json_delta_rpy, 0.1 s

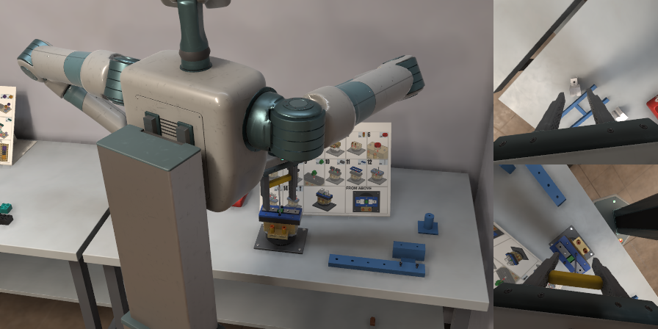R 364 4 1012, 0 0 -100, -92 40 0, 79. L 230 437 914, 0 0 -100, 98 -21 0, 52. Base. Camera -837 -801 2019, 68 52 -52, 59 -81 -4

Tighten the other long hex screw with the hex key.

{"right": {"position": {"x": -0.1, "y": 0.2, "z": -2.3}, "rotation": {"roll": -0.2, "pitch": 0.0, "yaw": -1.6}, "grip": 0.54}}
